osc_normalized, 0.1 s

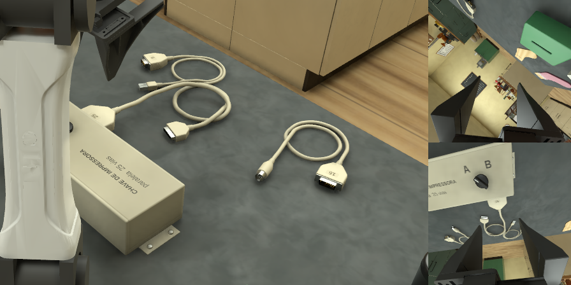R 287 -27 132, 29 4 -96, -12 99 0, 75. L 354 305 130, 91 -21 -37, -1 86 -52, 75. Camera -89 -643 574, 56 55 -62, 75 -65 10

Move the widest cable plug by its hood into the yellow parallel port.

done
